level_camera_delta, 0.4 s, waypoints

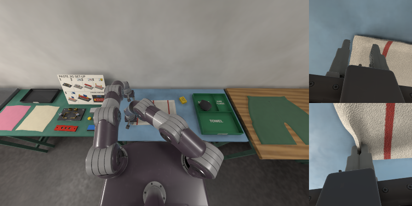R -201 860 374, -11 99 4, 99 11 6, 5. L -226 823 606, 6 99 12, 100 -7 5, 38. Base. Head 0 56. Camera 877, 0 83 56, 100 0 0

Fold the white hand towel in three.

R505495501492500527499 L500533500501500500500 B500500500 E500500
